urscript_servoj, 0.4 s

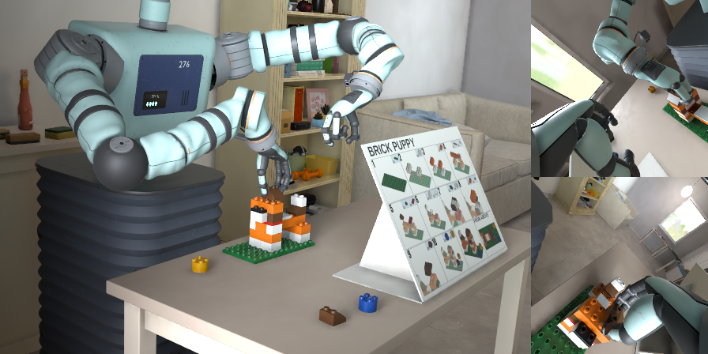R joints 62 29 -55 116 89 -85 25, 366 58 135, 0 0 -100, 5 100 0, 26, tips 13 19 104, 18 57 105, 4 58 105. L joints 101 63 -86 96 149 -66 -35, 498 102 242, 0 0 -100, 9 100 0, 28, tips 13 -12 91, 13 -67 92, 5 -37 62. Torso joints 213. Base. Camera 1218 -1028 467, -61 76 -22, 77 63 5
servoj([1.0896, 0.5117, -0.9529, 2.0276, 1.5517, -1.4881, 0.4331]) # right
rq_move(174) # right
set_thumb([0.013, 0.019, 0.104]) # right
set_index([0.018, 0.057, 0.105]) # right
set_middle([0.004, 0.058, 0.105]) # right
servoj([1.7640, 1.0933, -1.5085, 1.6719, 2.6017, -1.1452, -0.6182]) # left
rq_move(168) # left
set_thumb([0.013, -0.012, 0.091]) # left
set_index([0.013, -0.067, 0.092]) # left
set_middle([0.005, -0.037, 0.062]) # left
set_torso([0.213])
set_base([0.000, 0.000, 0.0000])

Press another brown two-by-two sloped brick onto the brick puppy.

servoj([1.0773, 0.5130, -0.9570, 2.0229, 1.5409, -1.4812, 0.4412]) # right
rq_move(221) # right
set_thumb([0.016, 0.048, 0.094]) # right
set_index([0.017, 0.037, 0.098]) # right
set_middle([0.004, 0.047, 0.101]) # right
rq_move(167) # left
set_base([0.000, 0.000, 0.0003])
